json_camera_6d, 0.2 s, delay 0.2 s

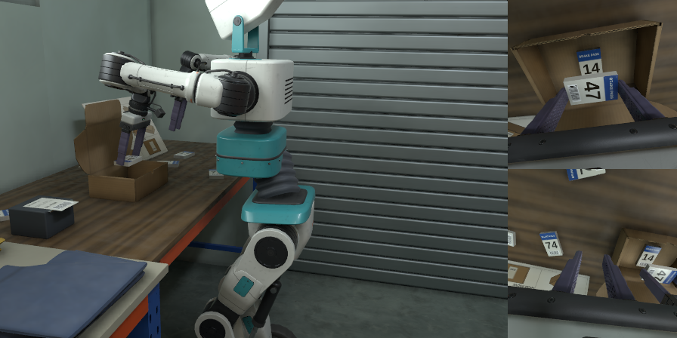R -303 -163 1743, -28 91 29, -21 24 -95, 40. L -436 -38 1577, -28 91 30, -24 24 -94, 94. Base. Camera 483, 3 -97 -25
{"right": {"position": [-0.303, -0.163, 1.743], "rotation": [0.937, 0.326, -0.127, -0.211, 0.239, -0.948], "gripper": 0.040}, "left": {"position": [-0.436, -0.038, 1.577], "rotation": [0.930, 0.334, -0.155, -0.243, 0.240, -0.940], "gripper": 0.094}, "base": [0.000, 0.000, 0.000]}

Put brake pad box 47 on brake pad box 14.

{"right": {"position": [-0.303, -0.163, 1.743], "rotation": [0.937, 0.326, -0.127, -0.211, 0.239, -0.948], "gripper": 0.040}, "left": {"position": [-0.437, -0.005, 1.586], "rotation": [0.930, 0.334, -0.154, -0.242, 0.241, -0.940], "gripper": 0.091}, "base": [0.000, 0.000, 0.000]}
